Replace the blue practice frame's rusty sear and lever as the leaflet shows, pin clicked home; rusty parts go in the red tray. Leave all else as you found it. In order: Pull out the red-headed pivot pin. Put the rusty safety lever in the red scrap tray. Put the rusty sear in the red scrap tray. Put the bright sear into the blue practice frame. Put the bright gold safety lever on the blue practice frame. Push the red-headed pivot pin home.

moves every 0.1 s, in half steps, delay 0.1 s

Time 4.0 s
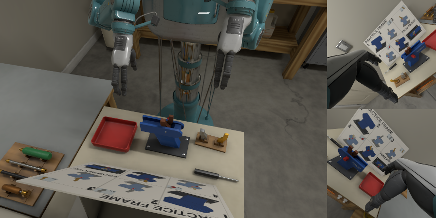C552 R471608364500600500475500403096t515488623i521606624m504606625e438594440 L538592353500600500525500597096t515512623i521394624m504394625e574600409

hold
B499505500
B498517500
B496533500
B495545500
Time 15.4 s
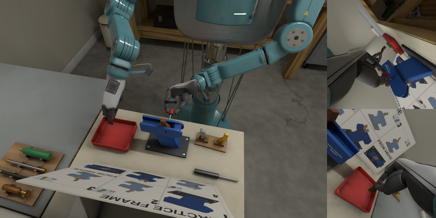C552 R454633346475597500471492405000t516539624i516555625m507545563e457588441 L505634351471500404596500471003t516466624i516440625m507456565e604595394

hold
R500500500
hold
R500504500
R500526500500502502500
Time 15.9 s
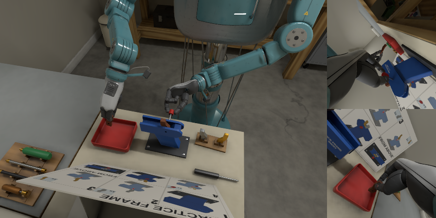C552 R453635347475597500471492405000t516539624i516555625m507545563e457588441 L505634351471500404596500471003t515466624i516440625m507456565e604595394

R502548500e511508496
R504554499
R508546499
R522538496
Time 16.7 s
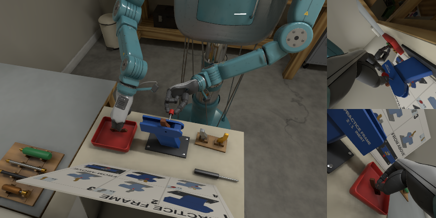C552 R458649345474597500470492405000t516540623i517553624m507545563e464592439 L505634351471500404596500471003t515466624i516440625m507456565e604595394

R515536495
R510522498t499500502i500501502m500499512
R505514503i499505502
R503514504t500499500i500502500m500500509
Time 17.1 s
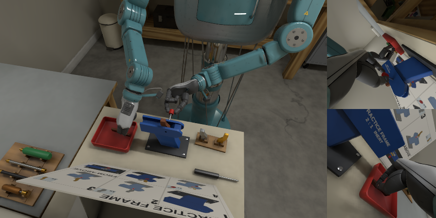C552 R462655344473596500470492405000t515541624i517552624m507544565e468594437 L505634351471500404596500471003t515466624i516440625m507456565e604595394

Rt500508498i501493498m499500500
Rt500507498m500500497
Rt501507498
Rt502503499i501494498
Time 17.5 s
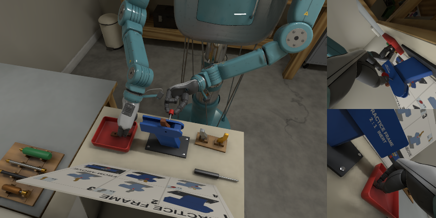C552 R462656344474597500470492405000t514542624i516554626m506543572e468594437 L505634351471500404596500471003t515466624i516440625m507456565e604595394

R498504502t501499500i500499500m500500501
Rt501495500i500504500m500500503
R498502502t501489501i499509500
R498496502t501482500i499517499
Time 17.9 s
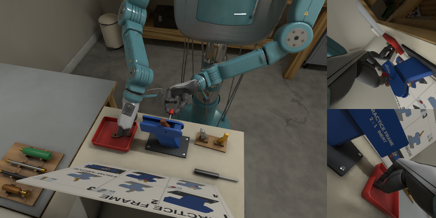C552 R462656344474597500470492405000t514541624i516555625m507543573e468594437 L505634351471500404596500471003t515466624i516440625m507456565e604595394

R500470502t501480500i499518499
R502438500t500489500i499508500
R504414499500500498500t500497500
R508402499t500502500i500497500e471482499
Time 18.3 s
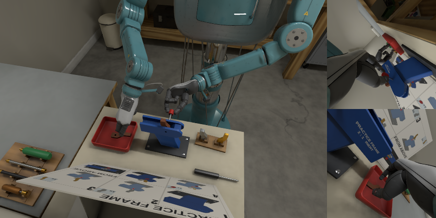C552 R463648344474597500470493405020t515522624i515571625m507544574e466593438 L505634351471500404596500471003t515466624i516440625m507456565e604595394

R515398495499500494500i500498500e474480490
R525402493498500488500
R539408489497500482500
R552418483496498480500
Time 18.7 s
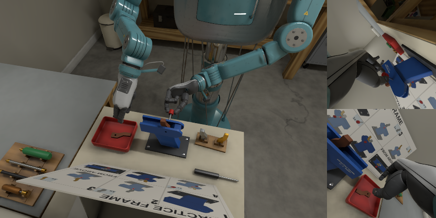C552 R467627343480598499470493405017t515524624i515569625m507543574e461590437 L505634351471500404596500471003t515466624i516440625m507456565e604595394

R569436478496498480500
R583456473499500482500
R590476470500500486500
R588488470498500490500
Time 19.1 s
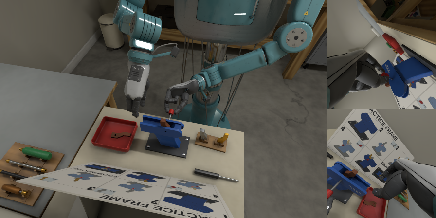C552 R483614338494600497470495405017t515524624i515569625m507543574e466589429 L505634351471500404596500471003t515466624i516440625m507456565e604595394

R571496477
R552498483497500496500
R529500491
R509500496500500498500
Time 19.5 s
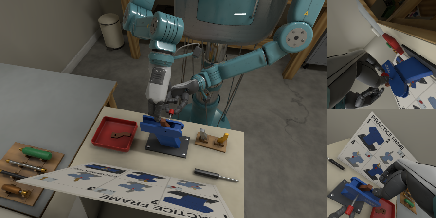C552 R497613333498600496470495405017t515524624i515569625m507543574e475590422 L505634351471500404596500471003t515466624i516440625m507456565e604595394

R500500500
hold
R498504500t500502500i500498500
R498526502500498500500t500504500i500495500
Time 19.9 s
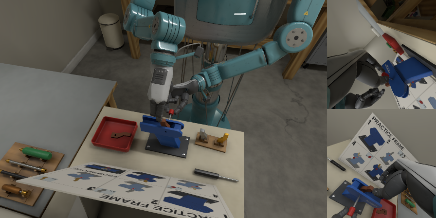C552 R498613333498600496470495405017t515524624i515569625m507543574e476590421 L505634351471500404596500471003t515466624i516440625m507456565e604595394

R498548502
R498552502t500504500i500495500e497510517
R500544502i500495500e496506513
R500526502t500503500i501495500
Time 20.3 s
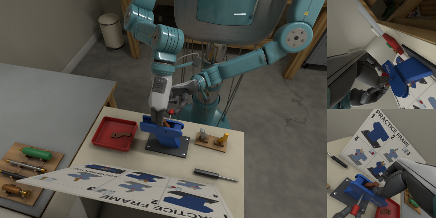C552 R497622334498600496470495405010t515529624i515564625m507544574e476592424 L505634351471500404596500471003t515466624i516440625m507456565e604595394

Rt500503500i501495500
Rt500503500i501495500
Rt499504500i500495500
Ri500495500
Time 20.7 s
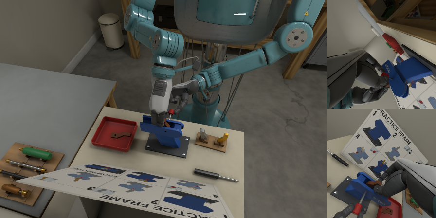C552 R497624334499600496470495405004t516532624i516558626m507544574e476592425 L505634351471500404596500471003t515466624i516440625m507456565e604595394

Rt499500500i500498499
Rt501505498i501494497m500500499
R500498500t502510497i502490496m500500497
R500480500t502513496i502488496
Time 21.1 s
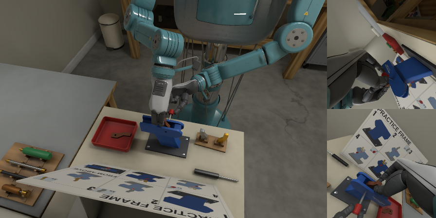C552 R497624334499600496470495405002t515533624i516556625m507544574e476592425 L505634351471500404596500471003t515466624i516440625m507456565e604595394

R498454498m500500497
R490434502500500498500t501513496i502488496m500500497
R476426504499500496500m500500497
R445452510499500492500m500500497
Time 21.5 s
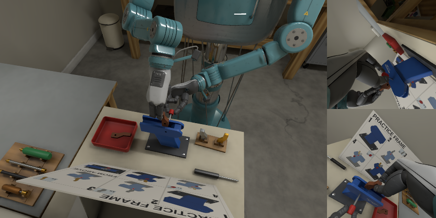C552 R496614334499600495470495405001t515534624i516555625m507544569e475591423 L505634351471500404596500471003t515466624i516440625m507456565e604595394

R415486515496500489500
R404514519496500487500m500500497
R406528519498500488500
R411540516498500488500m500500497
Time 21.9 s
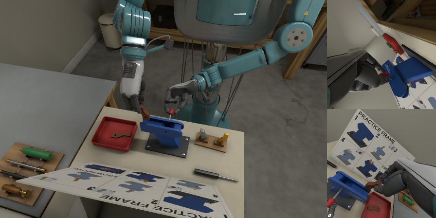C552 R479612337508599493470496405001t515534624i516555625m507544566e465589429 L505634351470500404596500470003t515466624i516440625m507456565e604595394

R415550515496500489500
R421560514496500489500
R425564513498500490500m500501498
R431566510498500490500
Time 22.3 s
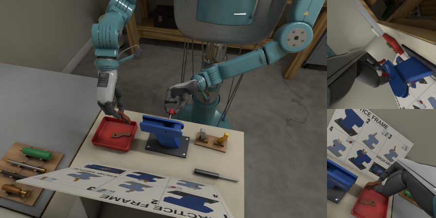C552 R462623340516598491470496405001t515534624i516555625m507544564e458588439 L505634351470500404596500470003t515466624i516440625m507456565e604595394

R437564509497500492500
R449552509497500494500
R463536507499502496500
R480518504499502496500
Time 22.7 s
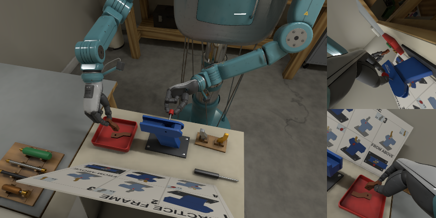C552 R450635342521597490470497405001t515534624i516555625m507545563e455587442 L505634351471500404596500471003t515466624i516440625m507456565e604595394

hold
hold
hold
R504528499500500502500
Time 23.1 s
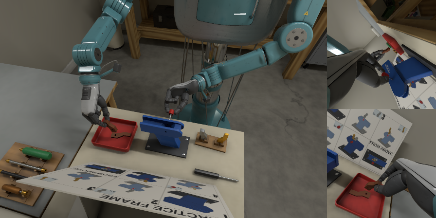C552 R448637342523597489469497405001t515534624i516555625m507545563e455587442 L505634351471500404596500471003t515466624i516440625m507456565e604595394

R504556499
R498560502
R491548504
R479538506
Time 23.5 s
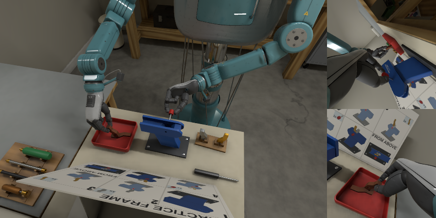C552 R448647342522597489469496405001t515534624i516555625m507545563e458589441 L505634351471500404596500471003t515466624i516440625m507456565e604595394

R471540509
R471538507
R479536506 Lt499495499i501507498
R489524504t503512496
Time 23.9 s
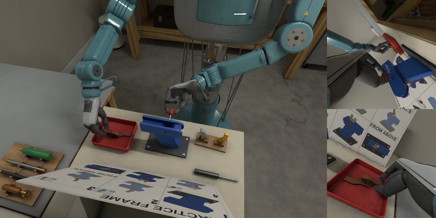C552 R442655344522597489469497405001t515534624i516556625m507545563e458588438 L505634351471500404596500471003t515466624i516440625m507456565e604595394

hold
hold
hold
Rt501506498i501494498
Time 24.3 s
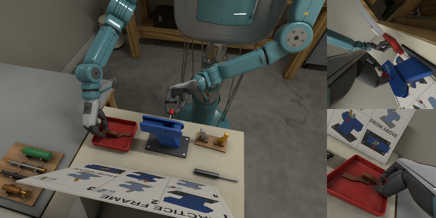C552 R441657344522597489469496405001t516534624i517555625m507545562e459588437 L505634351471500404596500471004t514467624i516440625m507456565e604595394

R500498498t500500501i500499500 Lt501493498
Rt500499500i500501500
R500492500t500499500i500502500
R500464500t501499499i500502499
R500432502t500498500i499503500
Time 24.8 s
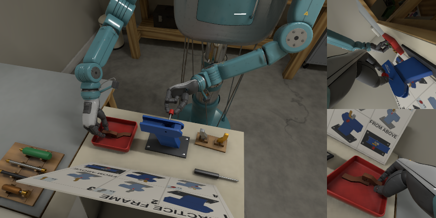C552 R441656344522597489469496405004t515532624i516557626m507545562e458588437 L505634351471500404596500471003t514467624i516440625m507456565e604595394

R506408501t500492500i499511500m500499504
R520398496
R545406492502500502500t500496500m500499508
R569420488503500504500 L500500500
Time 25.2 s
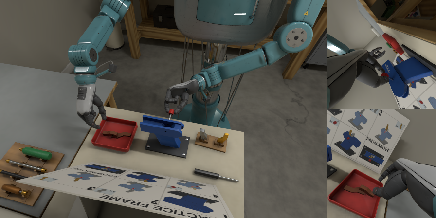C552 R444636344522597489469496405015t515525624i516567625m507544566e454586443 L505634351471500404596500471003t514467624i516440625m507456565e604595394

R587436485501500506500m499500506
R598450482501502506500m499500502
R605460483503502506500m500500502
R607466485503502506500m500500502
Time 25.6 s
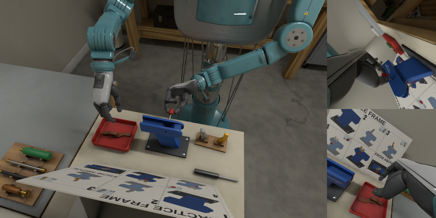C552 R463623341517598490468496405016t515525624i516569625m506543572e456588441 L505634351471500404596500471003t514467624i516440625m507456565e604595394

R608476489501502508500
R610484491501502508500
R612494492503502508500
R613498494503502508500e558514463 Lt502494498
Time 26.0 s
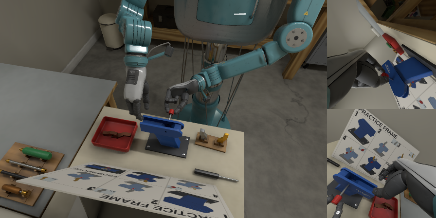C552 R486618338512599492467496406016t515525624i516569625m506543574e467592434 L505634351471500404596500471003t514467624i516440625m507456565e604595394

R613500496501502508500
R613502496501502506500e556502462
R613512496503502506500e541490454
R605528497503502508500e539488456
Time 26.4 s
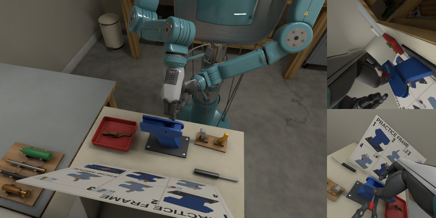C552 R510619338506600493465496406016t515525624i516569625m506543574e480594426 L505634351471500404596500471004t515467624i516440625m507456565e604595394

R591552500504502509500e552498474
R576566503503502508500e557506490
R554566505501502506500
R531554503501502504500
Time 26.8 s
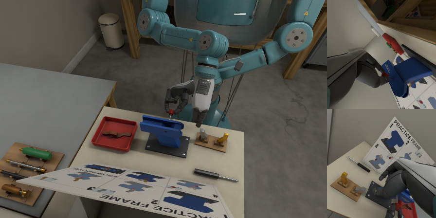C552 R528630338500600495464496407016t515525624i516569625m506543574e490593420 L505634351471500404596500471004t516467624i516440625m507456565e604595394

R513532502500500502500
hold
hold
hold
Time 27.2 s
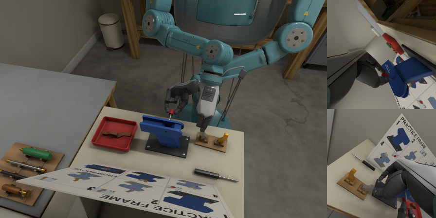C552 R531636338498600496464495407016t515525624i516569625m506543574e494594420 L505634351471500404596500471004t516467624i516440625m507456565e604595394

R497524496500502500500t500502500i500497500
R497548496t500504500i500495500
R498552498
R500542500t500504500i500495500
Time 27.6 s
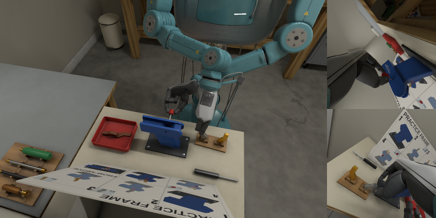C552 R530642338498600496463495407012t516528624i516566626m506543574e495595421 L505634351471500404596500471004t516467624i516440625m507456565e604595394

R500524500t500503500i500495500
R500508500t499503500i500495500
Rt499503500i500494500
Rt499504500i500494500
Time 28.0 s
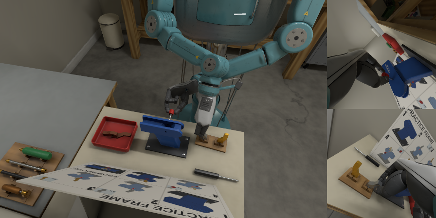C552 R531646338498600496463495407005t515531624i516560626m506543574e496595421 L505634351471500404596500471004t516467624i516440625m507456565e604595394

Rt500504500i501494500
Rt501500500i500497499
Rt501504499i501494498m500500499
R500498500t501509497i502491496m500500497
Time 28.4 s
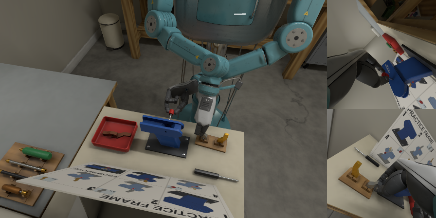C552 R531646338498600496463495407003t515532625i516556626m506543574e496595421 L505634351471500404596500471004t516467624i516440625m507456565e604595394

R500482500t501511496i502490496
R500460500m500500497
R500434498t500511497i501490497m500500497e486492488
R500416498500498498500m500500497e483488483
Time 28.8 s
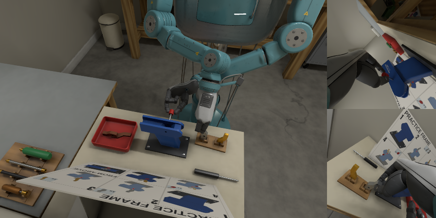C552 R530641338498600495463495407001t515533624i517555625m506543571e496595421 L505634351471500404596500471004t516467624i516440625m507456565e604595394

R498404498500496500500t501510497m500500497
R489404496502496500500
R467416488502496500500t502510497i502489496m500500497
R444430480500494500500
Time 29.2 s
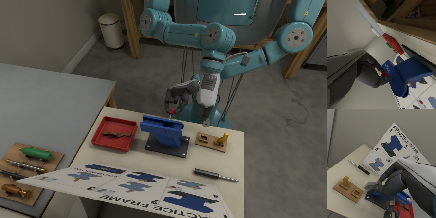C552 R529621337499600495465495406001t515534624i516556626m506544567e492592417 L505634351471500404596500471004t516467624i516440625m507456565e604595394

R422456475500494500500m500500497
R411478477500494500500
R407492490e435488514
R409500504500498500500m500501498e435492524
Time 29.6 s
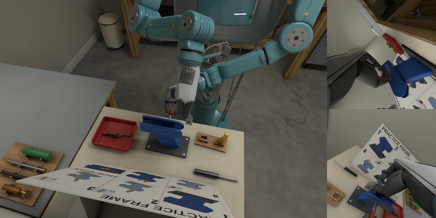C552 R512613332499600495469495405001t515533624i516555626m506544564e483589415 L505634351471500404596500471004t516467624i516440625m507456565e604595394

R425504511
R447504511
R475502507
R492500503
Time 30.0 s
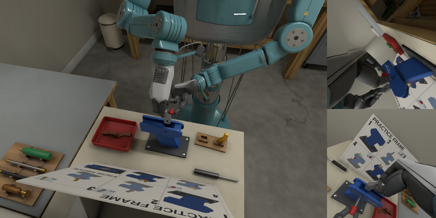C552 R498613334499600495470495405001t515533624i516555626m506545563e471588421 L505634351471500404596500471004t516467624i516440625m507456565e604595394

R500500500500500502500
hold
R500500500500500500500
R498502500495500495500
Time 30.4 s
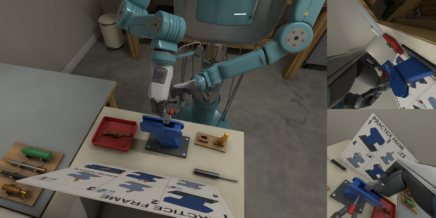C552 R498613334498600496470495405001t515533624i516555626m506545563e471588421 L505634351471500404596500471004t516467624i516440625m507456565e604595394

R496508499493502493500
R498516500495502495500
R500520500496500499500
R500524500492500501500
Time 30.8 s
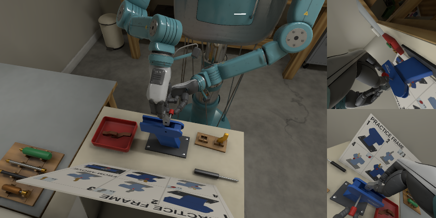C552 R497616334502600492469493405001t515533624i516555626m506545563e470589423 L505634351471500404596500471004t516467624i516440625m507456565e604595394

R500524500486500502500
R500522502486500502500
R500520502490500502500
R500520500
